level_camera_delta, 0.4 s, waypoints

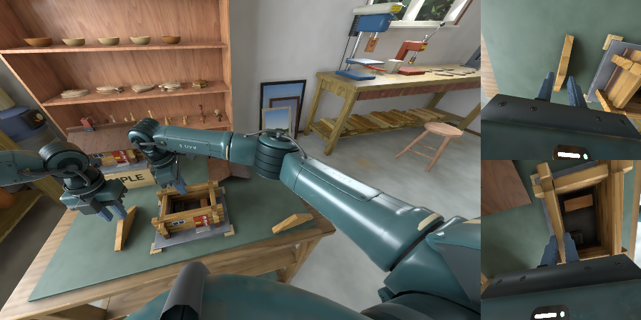R -185 402 338, 16 99 4, 24 0 -97, 14. L -355 415 247, -1 100 0, 98 1 18, 27. Base. Camera 500, 0 64 77, 100 0 0

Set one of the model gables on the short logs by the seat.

R500500500500500501515 B500500500
